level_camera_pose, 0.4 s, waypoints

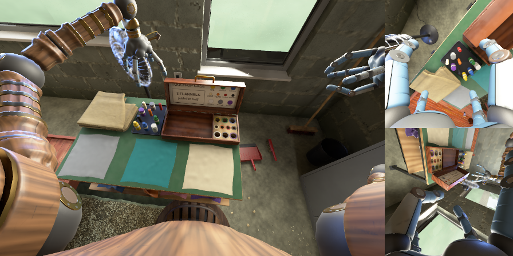R 538 387 468, -80 56 22, -28 -67 69, 40, tips 0 -30 179, 146 0 157, 0 30 179, -146 0 157. L -254 510 686, -1 100 0, 99 0 -17, 190, tips 0 106 180, 104 0 180, 0 -104 180, -104 0 180. Camera 1630, 0 85 53, 100 0 0
R634597367420556522472433569040t500500500i500500500m500500500r500500500 L437628422499600500599500483190t500500500i500500500m500500500r500500500

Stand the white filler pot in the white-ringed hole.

Ri500500501 L436628417500600500596500471186t500496499i497500498m500503498r503500498
